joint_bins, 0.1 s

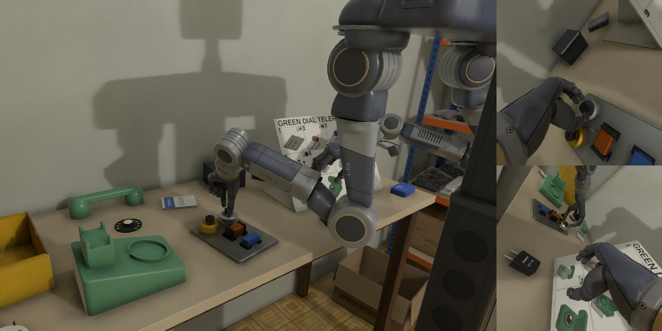R joints -51 -26 31 124 45 -54 -52, 331 -41 113, 30 20 -93, 36 88 30, 63, tips 14 7 125, 24 85 125, 6 86 126, -9 40 66, -21 39 59. L joints 10 -1 20 108 29 -83 -50, 400 277 60, 0 0 -100, -92 40 0, 31, tips 15 -24 124, 24 -70 125, 6 -70 125, -10 -41 65, -22 -39 59. Torso joints 640. Base. Camera -301 748 489, 75 -57 -34, -59 -81 5

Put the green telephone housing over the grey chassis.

128 128 128 128 128 128 128 168 128 128 128 128 128 128 128 128 128 128 128 128 128 128 128 128 131 128 132 127 122 130 82 128 128 128 128 128 128 128 128 128 128 128 128 128 128 128 128 128 128 128
